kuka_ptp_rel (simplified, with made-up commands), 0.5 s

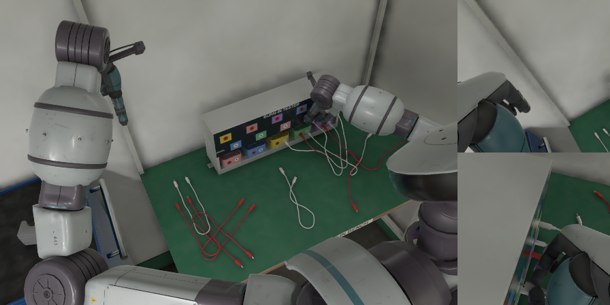R joints 57 39 -47 85 36 -92 133, 799 -319 121, 36 37 -86, -6 -91 -41, 0, tips 24 46 133, 28 69 135, 9 56 79. L joints 86 54 -35 101 64 -104 30, 687 376 606, 0 0 -100, -100 0 0, 84, tips 22 14 152, 22 -126 154, 8 -55 93. Torso joints 554. Base. Camera -124 405 1190, 64 -25 -73, -43 -90 -8

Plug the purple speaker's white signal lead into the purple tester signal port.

R: PTP_REL {A1 0.88, A2 -1.00, A3 -0.07, A4 -2.15, A5 -0.23, A6 0.44, A7 -0.94}
L: PTP_REL {A1 -0.01, A2 -0.10, A3 -0.08, A4 -0.24, A5 -0.09, A6 0.09, A7 -0.12}
